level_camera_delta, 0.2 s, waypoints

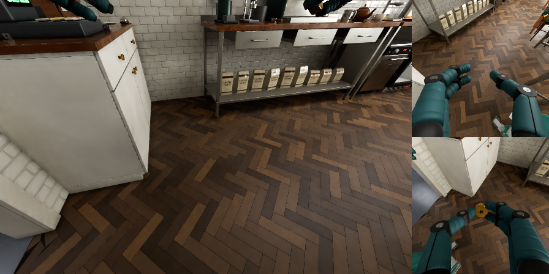R 160 -14 280, -54 62 58, 73 0 69, 15, tips 0 -17 145, 12 16 146, -12 16 146. L -155 -9 272, 55 60 59, 73 -1 -68, 33, tips 0 26 145, 12 -25 146, -12 -24 146. Base. Head 0 40. Camera 1049, 0 64 76, 100 0 0

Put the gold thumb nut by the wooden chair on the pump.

R500500501500500500486t500511496i500491496m500491496 L500500501500500500500 B552508460
